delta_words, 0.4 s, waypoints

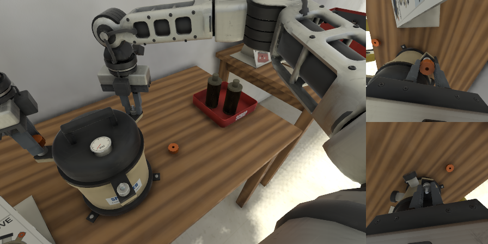R -138 326 381, 0 100 0, 100 0 -3, 20. L -323 306 245, 0 100 0, -54 0 84, 34. Base. Camera 508, 0 70 71, 100 0 0

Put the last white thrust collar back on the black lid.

R down 1 tipaway 0 open 28 L down 2 tipaway 0 close 33 B500500500
